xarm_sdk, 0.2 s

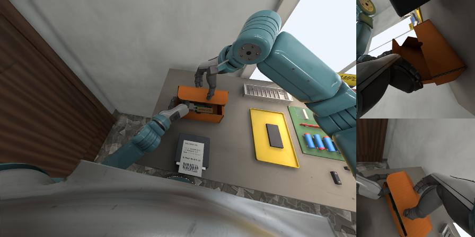R 478 -16 976, -15 0 -99, 83 54 -13, 63, tips 15 8 124, 21 86 125, 4 86 126. L 472 80 912, 94 22 -25, -28 93 -24, 9, tips 14 -33 125, 21 -55 125, 4 -60 125. Base. Camera 151 14 1304, 50 10 -86, 20 -98 0
right.set_servo_cartesian([478.4, -15.6, 976.1, -172.6, -4.4, 122.3])
right.set_gripper_position(555)
right.move_thumb(15.3, 8.1, 124.2)
right.move_index(20.9, 85.7, 125.4)
right.move_middle(3.8, 85.8, 125.5)
left.set_servo_cartesian([471.8, 79.6, 912.0, -136.1, 69.5, -121.0])
left.set_gripper_position(83)
left.move_thumb(13.8, -32.8, 124.8)
left.move_index(21.0, -54.8, 124.9)
left.move_middle(3.8, -59.7, 125.0)
base.move(0.0, 0.0, 0.0)

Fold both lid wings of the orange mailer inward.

right.set_servo_cartesian([477.8, -15.6, 976.1, -172.6, -4.4, 122.3])
right.set_gripper_position(549)
right.move_thumb(15.3, 8.2, 124.2)
right.move_index(20.9, 83.7, 125.4)
right.move_middle(3.8, 85.6, 125.5)
left.set_servo_cartesian([452.9, 106.6, 915.0, -136.2, 69.5, -120.0])
left.set_gripper_position(288)
left.move_thumb(14.8, -20.8, 123.8)
left.move_index(21.0, -71.8, 124.9)
left.move_middle(3.8, -72.7, 125.0)
